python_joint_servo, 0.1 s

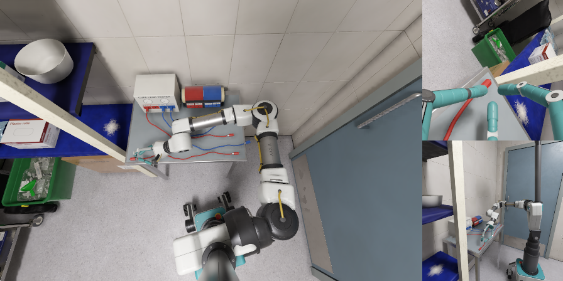R joints 94 23 -100 105 -111 24 -103, 497 262 62, 20 82 -54, 91 5 41, 18, tips 0 -15 199, 13 7 200, -13 8 199. Torso joints 247. Base. Camera 149 -20 944, 34 -10 -93, -28 -96 0
arm.servo_j([1.638, 0.396, -1.742, 1.832, -1.939, 0.418, -1.791])
arm.gripper.move(0.018)
arm.move_thumb(0.000, -0.015, 0.199)
arm.move_index(0.013, 0.007, 0.200)
arm.move_middle(-0.013, 0.008, 0.199)
torso.move(0.247)
base.move(0.000, 0.000, 0.000)

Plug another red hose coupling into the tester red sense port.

arm.servo_j([1.642, 0.398, -1.845, 1.758, -1.639, 0.242, -2.149])
arm.gripper.move(0.017)
arm.move_thumb(0.000, -0.016, 0.199)
arm.move_index(0.013, 0.008, 0.200)
arm.move_middle(-0.013, 0.008, 0.200)
